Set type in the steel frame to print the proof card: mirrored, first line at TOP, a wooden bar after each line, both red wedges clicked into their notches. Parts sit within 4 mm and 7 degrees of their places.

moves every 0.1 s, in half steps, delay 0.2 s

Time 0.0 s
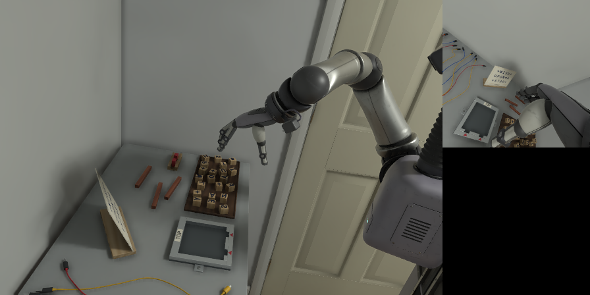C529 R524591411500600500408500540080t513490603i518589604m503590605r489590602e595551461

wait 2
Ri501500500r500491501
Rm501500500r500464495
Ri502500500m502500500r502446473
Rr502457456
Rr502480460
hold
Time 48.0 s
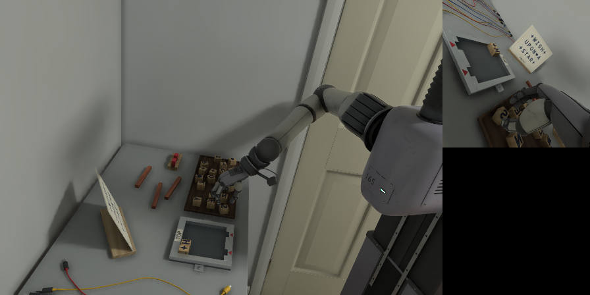C529 R526662463495600499403495478029t513519605i520560606m506560606r492534555e599590519

hold
hold
R499508497500498500500
R499518497
R498524499
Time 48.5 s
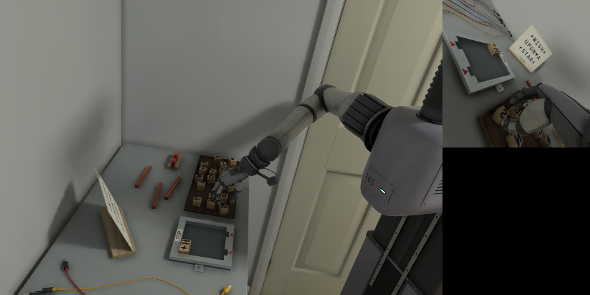C529 R526662463495600499403495478029t513519605i520560606m506560606r492534555e600590519

R500524500
R501522498
R501520498
hold
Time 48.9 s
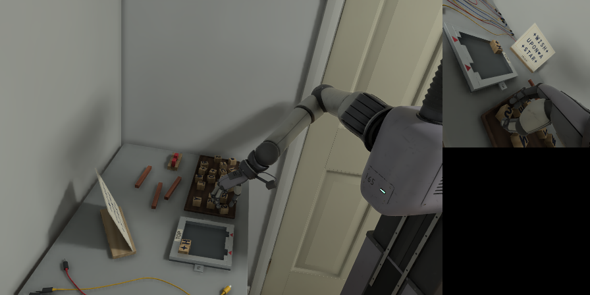C529 R526665463495600499403495477029t513519605i520560606m506560606r492534555e598590519

hold
hold
Rt500505500i500494500m499495500
Rt500506500m499494500
Rt500506500i500493500m500494500
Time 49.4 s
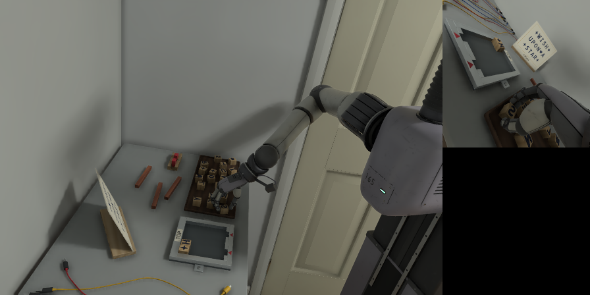C529 R526668463495600499403495477029t513519605i520560606m506560606r492534555e596591519

Rt500501499i500498499m500498499
Rt500506498i499496498m500497498
Rt500511497i499495498m500496498r500500497
hold
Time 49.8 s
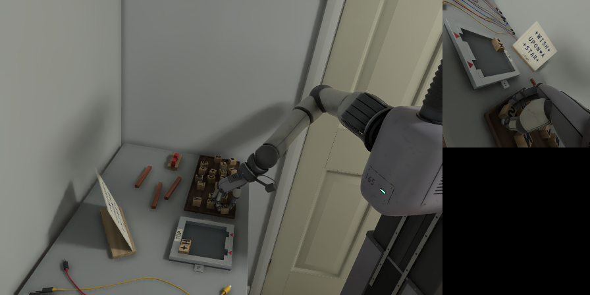C529 R526668463495600499403495477022t513521605i520555606m505556606r492534555e596591519

R499492497t501510498
R499484497r500500498
R499470497r500500498
R501460498
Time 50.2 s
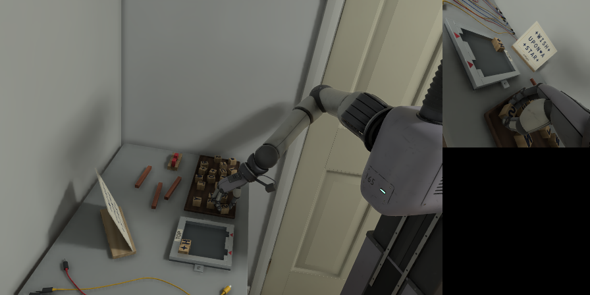C529 R526668463495600499403495477020t512522605i520555605m506556605r492534552e596591519

R499458495500502500500r500500498
R494460487500504500500
R484472472500510500500
R472482456500512500500r500501498
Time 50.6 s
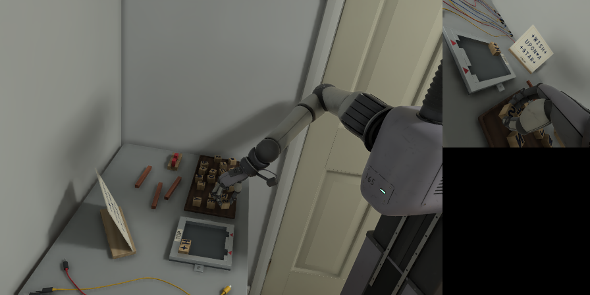C529 R526662463495600499403495477020t513522605i520555605m506556605r492534550e599590519

R461488444500514500500
R455490439501514498500
R447492432502516501500
R442496422502516501500r500501499e323398398
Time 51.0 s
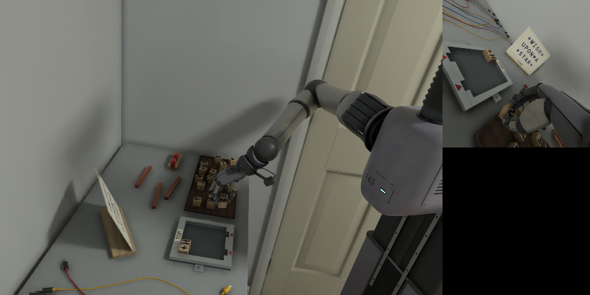C529 R522658457495600498402495483020t513522605i520555605m506556605r492535548e588586518

R440502409500516500500e348436383
R441506403498516499500e380472385
R445510408497516501500
R452512421499516502500
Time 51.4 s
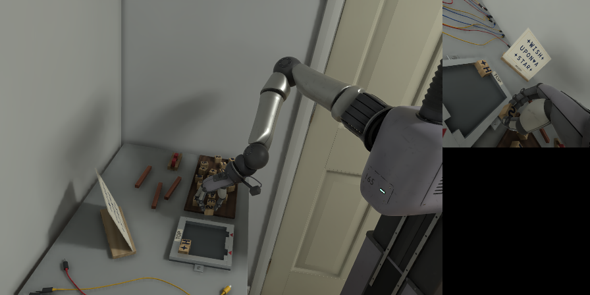C529 R512657445495600500400495493020t513522605i520555605m506556605r492536547e558569504

R461510436499514502500
R472508453500512500500
R483504469500510500500
R490502482
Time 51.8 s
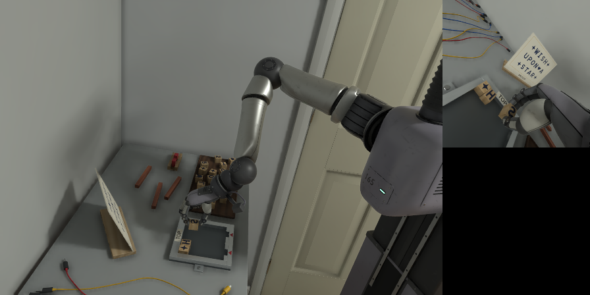C529 R503660431495600500400495502020t513522605i520555605m506556605r492536547e543568486

R496500491
hold
hold
Rt502510497
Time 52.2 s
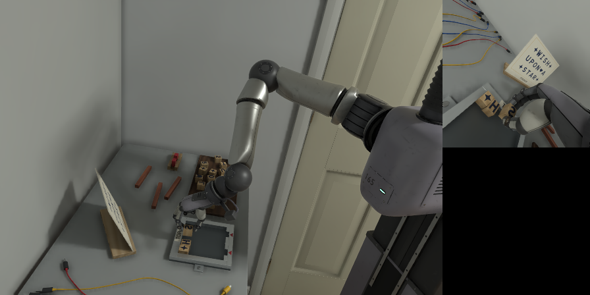C529 R500660427495600500400495506020t513522605i520555605m506556605r492536547e540568481

hold
R501498498500502500500
hold
hold
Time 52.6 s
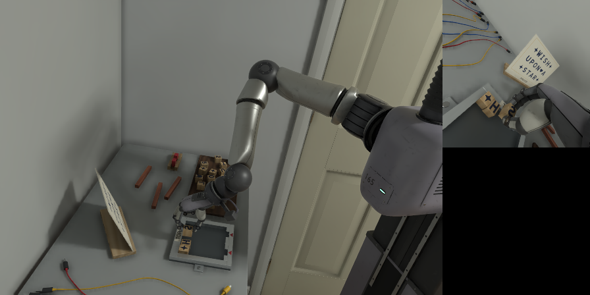C529 R500660427495600500400495506020t513522604i520555605m506556605r492536547e540568481

R503504499500502500500
R503512499500504500500
R503522499
R501528498
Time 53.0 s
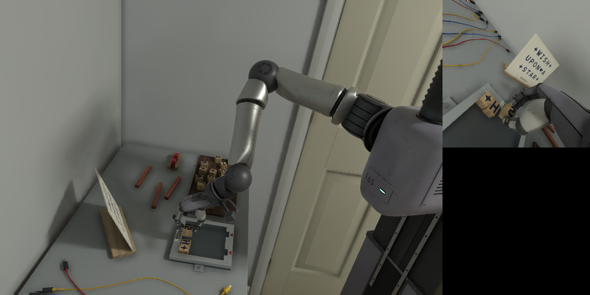C529 R501661427495600500400495508020t514522604i520555605m506556605r492536547e540568481

R502528497
R500522496
R501516494
R501508491t501507499i500497500
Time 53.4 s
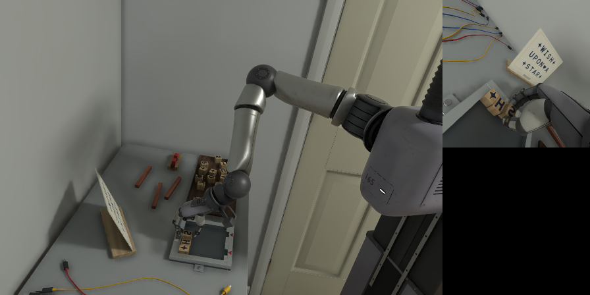C529 R500665427495600500401495509020t514522604i520555605m506556605r492536547e539571479

R501504494t500502500i500499500m500499500
R500502496t500499500i500501500m500501500
Rt500498500i500502500m500502500
R502498497t500498500i500503500m500503500
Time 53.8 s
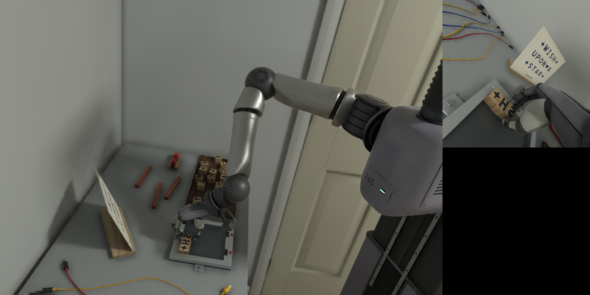C529 R500667426495600500401495509021t513521605i520556606m506556605r492536547e538572477

R501494498m500503500
R501488498
R502480501i500501500m500502500r500499503
R503474499t500499500i500502500r500499504
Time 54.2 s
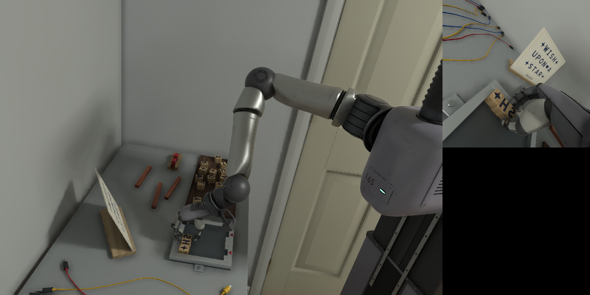C529 R500667426495600500401495509026t513519605i520558606m506559605r492536547e538572477

R503470502500508500500r500499505
R504472505500516500500r500499505
R507478516502528501500r500499504e504500509
R512486528502538501500r500499503e504506509
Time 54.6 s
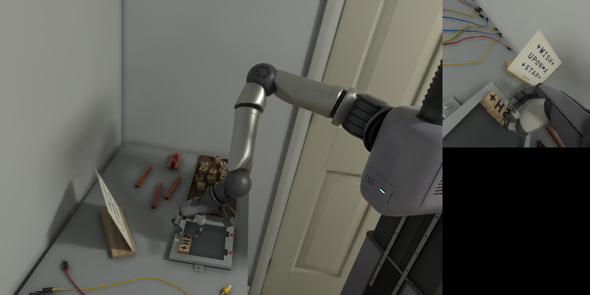C529 R501663426495600500401495511029t513519605i520560606m506560605r492535551e539570478

R519492543500544500500e507508516
R521492554500548500500
R525490561500548500500
R525490564500548500500
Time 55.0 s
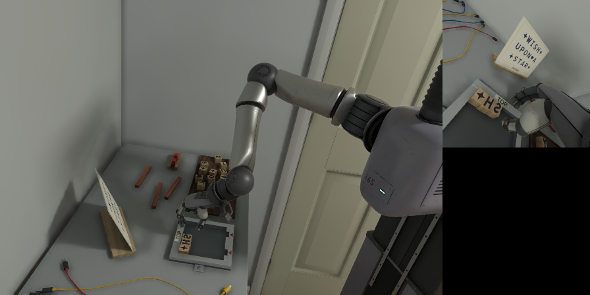C529 R502661431495600501406495533029t513519605i520561606m506560605r492534555e539570480

R526490566500548500500
R526492566500548500500
R525492568503548499500
R526492566503548499500
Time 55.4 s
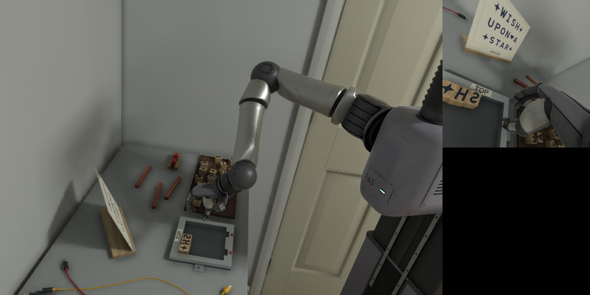C529 R507659443496600502419495558029t513519605i520561606m506560605r492534555e542570485

R526492566503548499500
R526494566500548500500
R526496566500546500500
R525496568500546500500
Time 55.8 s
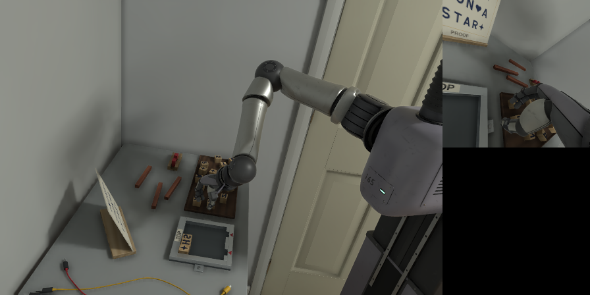C529 R510658453497600504436495577029t513519605i520561606m506560605r492534555e545570490

R525496568500548500500
R525496568502548501500
R526498566502548501500
R526500566501548498500
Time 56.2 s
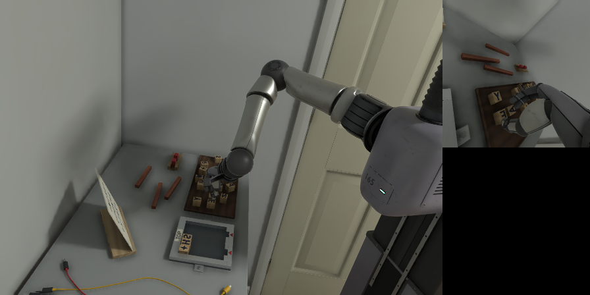C529 R515658466498600504463495593029t513519605i520561606m506560605r492534555e550571497

R526500566501548498500
R523500567500548500500
R523502567500548500500
R524502565500548500500
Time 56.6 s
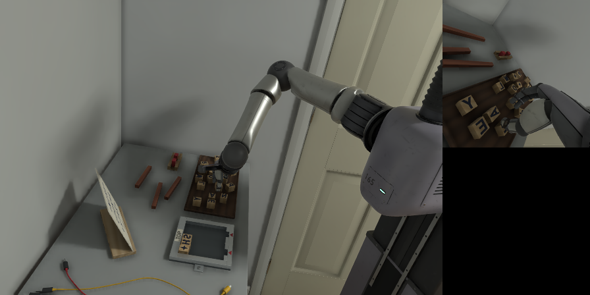C529 R519658477499600505487495599029t513519605i520561606m506560605r492534555e556572502

R526504566500546500500
R526504566502546501500
R525506568503546499500
R526506566501548498500
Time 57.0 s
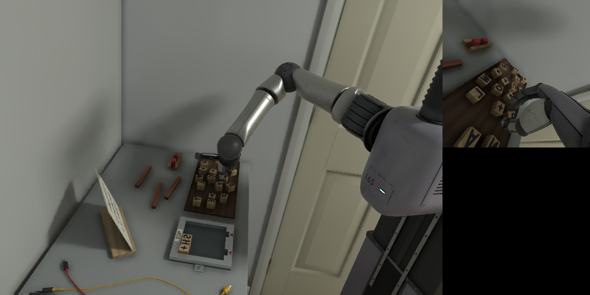C529 R524658490501600504519495598029t513519605i520561606m506560605r492534555e562574508

R526506566500548500500
R526506566500548500500
R526506566502548501500
R524508565502548501500
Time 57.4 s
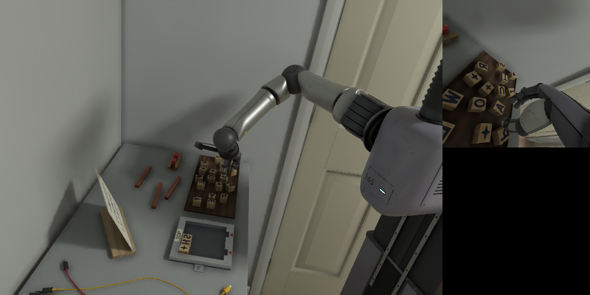C529 R528660502502600504546495589029t513519605i520561606m506560605r492534555e568576511

R521506559500548500500
R519506551500546500500
R514504539500542500500
R512502528501534498500
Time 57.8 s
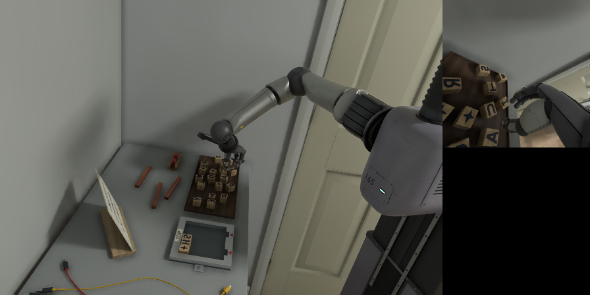C529 R532661513503600503569495572029t513519605i520561606m506560605r492534555e573578514

R507500516501524498500
R504500509500516500500
hold
R502498501502504501500
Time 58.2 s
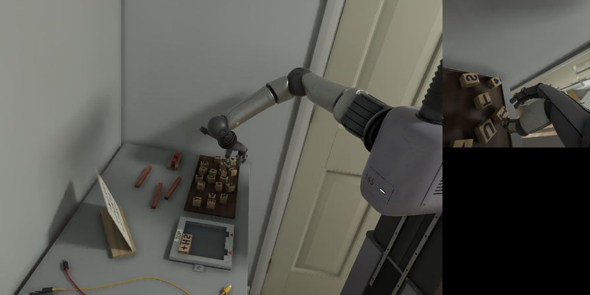C529 R534662518505600503582495557029t513519605i520561606m506560605r492534555e574578514

R501498498
hold
R499498497500500500500
hold
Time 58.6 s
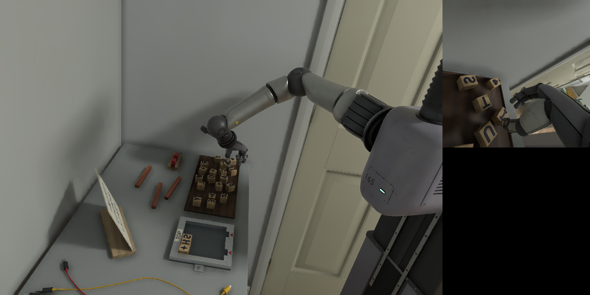C529 R534662518504600503583495555029t513519605i520561606m506560605r492534555e574578514

hold
R499506497
R499516497500502500500
R501522498
R501524498
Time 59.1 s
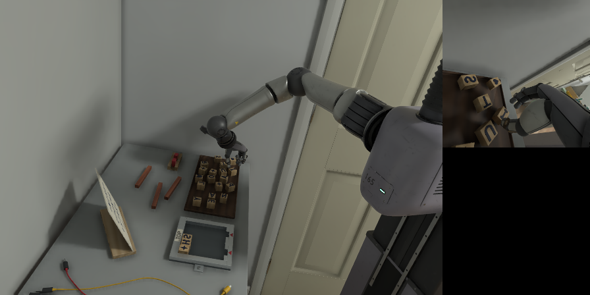C529 R534662518504600503583495555029t513519605i520561606m506560605r492534555e573578514

R501522498
R501518498
hold
R501504498
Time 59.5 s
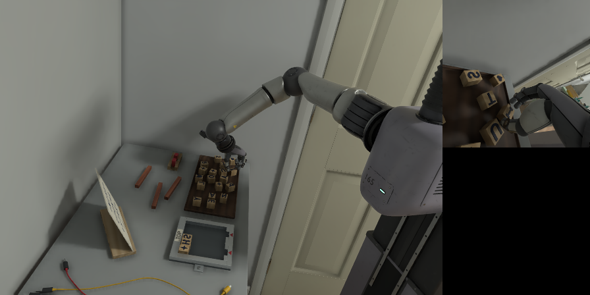C529 R534667518504600503584495554029t513519605i520561606m506560605r492534555e570578512

hold
Rt500504500i500494500m500495500
Rt500505500
Rt500505500i500494500m500495500
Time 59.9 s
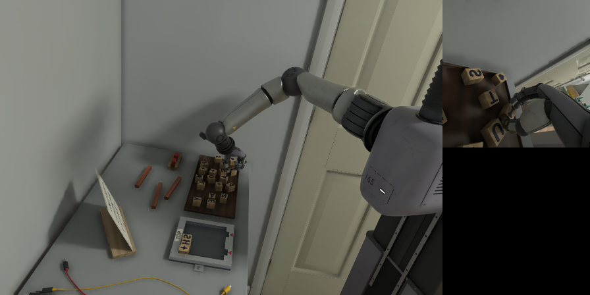C529 R534668518504600503584495554029t513519605i520561606m506560605r492534555e569578512

Rt499500500i499495500m500494500
Rt500504499i499497499m500498499
Rt500509497i499496498m499497498r500500498
Rt501511497
R500492500t501511498i499495499m500496499r500500497
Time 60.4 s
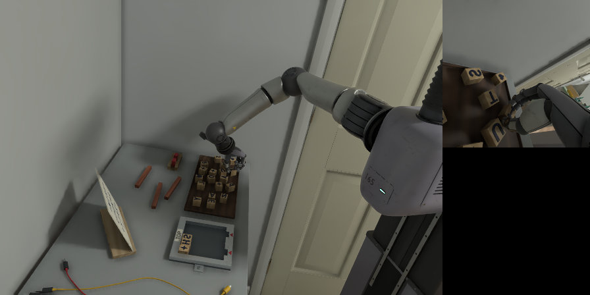C529 R534668518504600503584495554022t513520605i520554606m506554606r492534555e569578512

R501482498t501509498
R501470498r500500498
R501460498r500500498
R499456495500492500500
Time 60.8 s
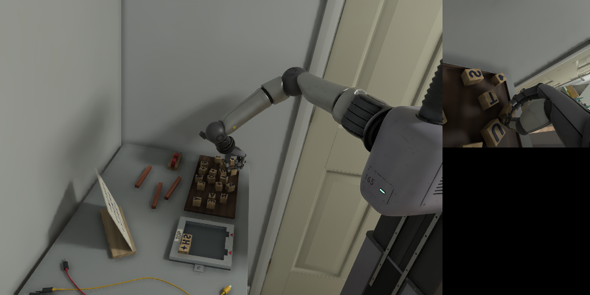C529 R534667518504600503584495554020t513522604i520555606m506556606r492534552e570578512

R498460492500484500500r500500498
R495472481500472500500
R489482471500462500500r500501498
R486490457500454500500
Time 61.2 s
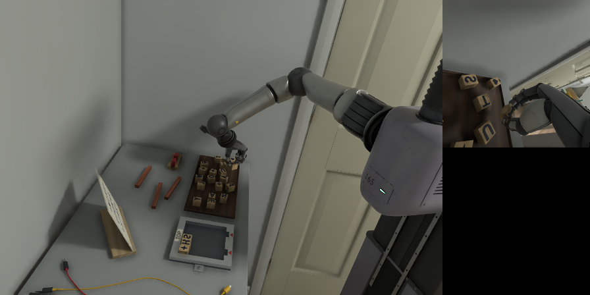C529 R534660517504600503582495557020t513522604i520555606m506555606r492534550e574578514

R480492447500452500500
R478492438500452500500
R477492436500452500500r500501499
R478492434500452500500
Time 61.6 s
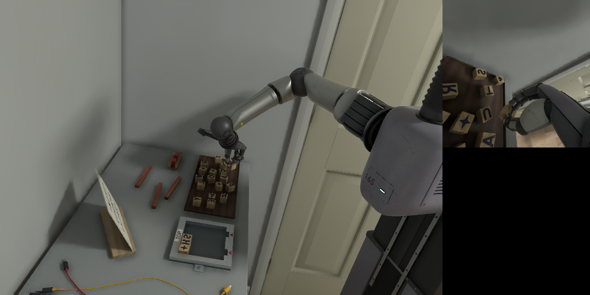C529 R532658513503600503568495573020t513522604i520555606m506555606r492535548e575578515

R478492434500452500500
R478492434500452500500e471492486
R477492436500452500500e470494485
R477494436500452500500e471494486
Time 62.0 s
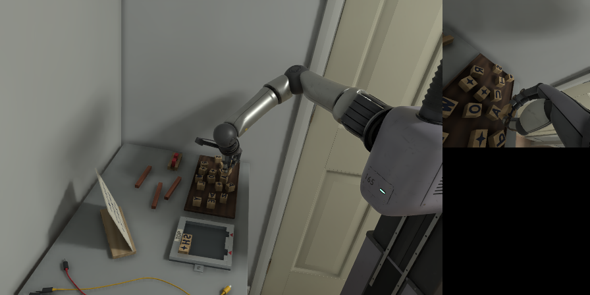C529 R527657501502600505541495591020t513522604i520555606m506555606r492536547e570576512

R478494434500452500500
R477496433500452500500
R477496433499452502500
R477498433500452500500
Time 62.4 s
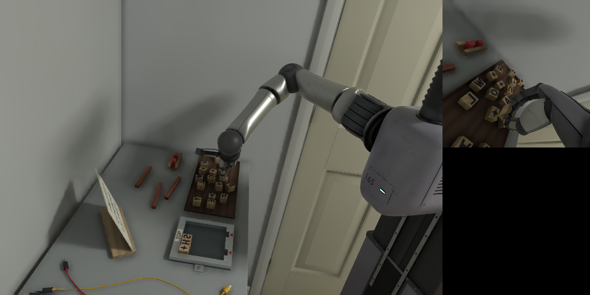C529 R523656490501600505514495599020t513522604i520555606m506555606r492536547e565575509

R477498436500452500500
R477498436500452500500
R477498436498452499500
R478500434498452499500
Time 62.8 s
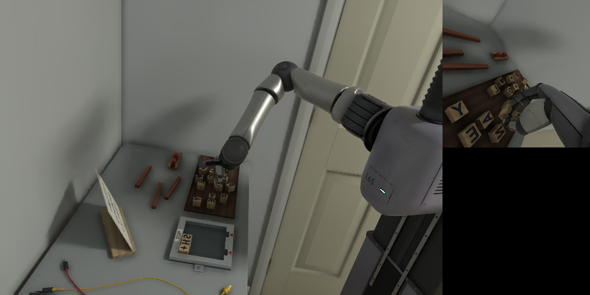C529 R519656479499600505485495599020t513522604i520555606m506555606r492536547e559573505

R478502434499452502500
R477502436499452502500
R477504436500452500500
R477504436500452500500e477502472
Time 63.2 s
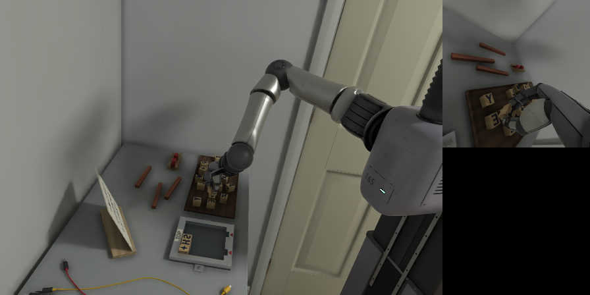C529 R515656468498600505457495590020t513522604i520555606m506555606r492536547e553571500

R478504434500452500500
R478506434500452500500
R477506436499452502500
R477506436499452502500
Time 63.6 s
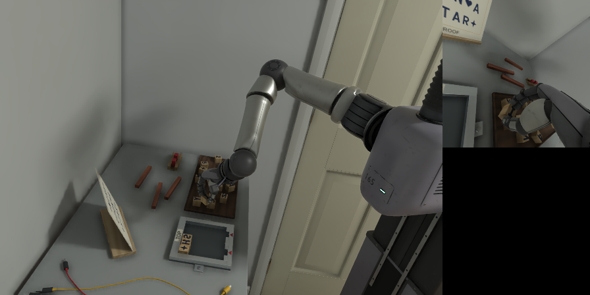C529 R511656458497600504436495577020t513522604i520555606m506555606r492536547e549571495

R477506436500452500500
R477508436500452500500
R479508437500452500500
R481508442500452500500
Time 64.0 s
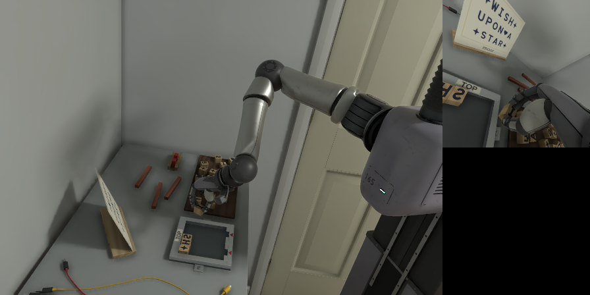C529 R507658447496600503417495556020t513522604i520555606m506555606r492536547e545570490

R484506449500452500500i500495499m499495498r499501499
R487504462499458502500
R493502473499464502500e503502506
R496500484498474499500
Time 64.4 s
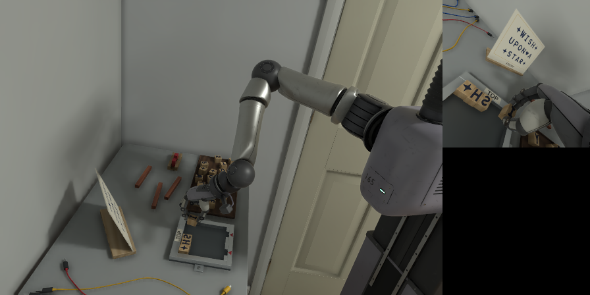C529 R503659437495600502405495530020t513522604i520555606m506555606r492536547e542569486

R499500490498484499500
R499498495500492500500
R500498496500496500500
hold
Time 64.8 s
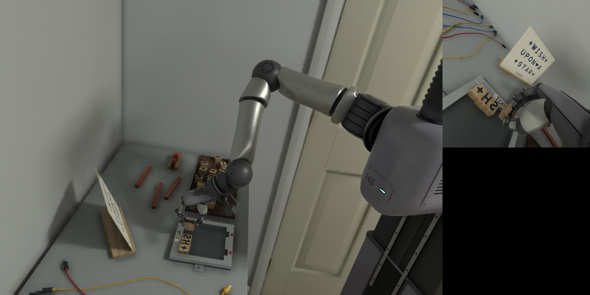C529 R501660432495600500401495510020t513522604i520555606m505555605r491537546e543569486

hold
hold
R500506500
R500512500502502501500
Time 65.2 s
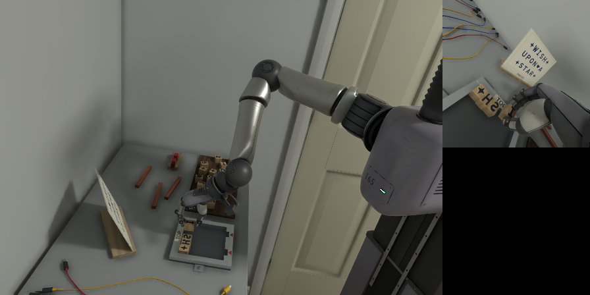C529 R501660432495600500400495507020t513522604i520555606m505555605r491537546e543569486

R500522500
R501528498
R500528496
R500524496
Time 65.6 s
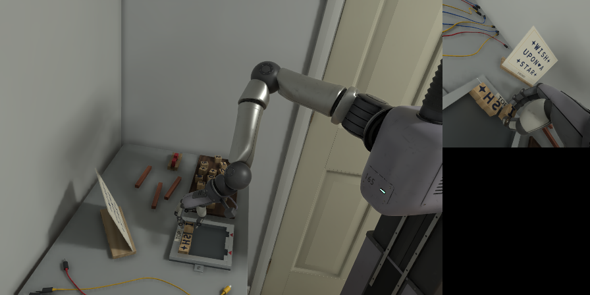C529 R501663432495600501400495508020t513522604i520555606m505555605r491537546e542570485

R501516494
R502508492t501507499i500496499m500497499
R501504494t500502500i500499500m500499500
Rt500499500i500501500m500501500
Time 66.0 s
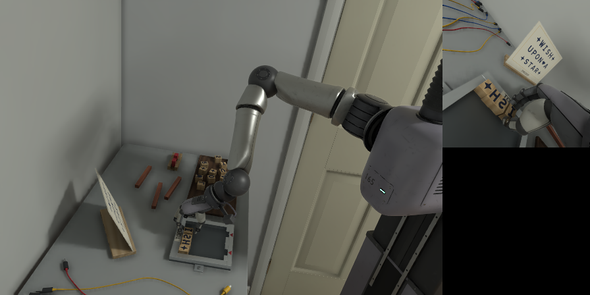C529 R501667431495600501400495508020t513522604i520555606m505555605r491537546e541573483

Rt500498500i500502500m500502500
R501498498t500497500i500504500m500504500
R501494498
R501488498t500499500
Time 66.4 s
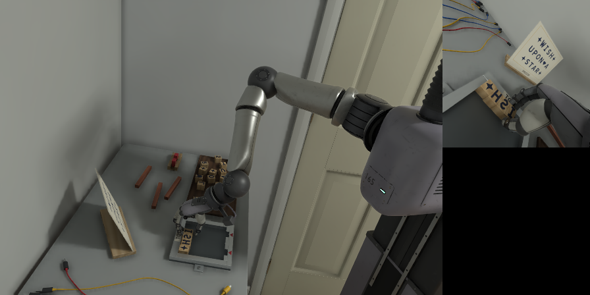C529 R501667431495600501400495508024t512519605i521556606m505557605r491537546e540573482

R501480498i500503500r500498503
R503474499m500501500r501497505
R502470504r501498506
R504472514i499500500r500499505
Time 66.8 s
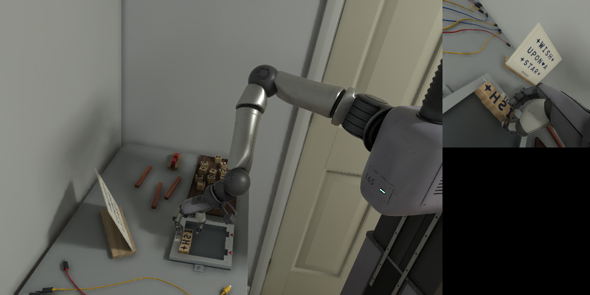C529 R501665431495600501400495508029t512518605i521560606m505559606r491535548e541572483

R502476532r500500504
R505482551500498500500e537494559
R504484576r500500502
R506484596
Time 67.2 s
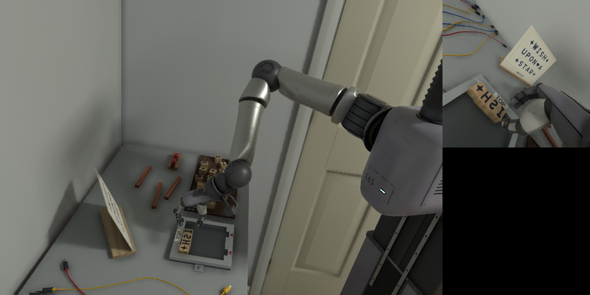C529 R501661433495600501400495508029t512518605i520561606m505560606r491534554e543569486

R507486611500498500500
R507488615
R507492618500498500500
R507494618500498500500
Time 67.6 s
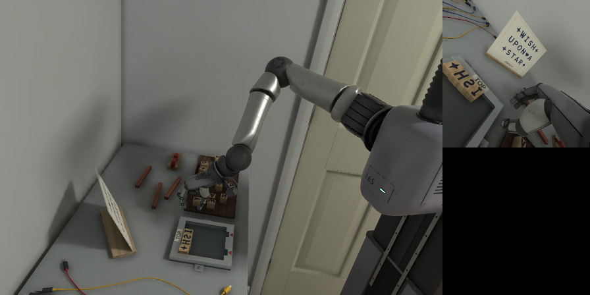C529 R502658451495600501400495507029t512518605i520561606m505560606r491534556e554569500

R510500617500498500500
R508506616e638598553
R508512616500498500500e622586532
R507514618502496501500
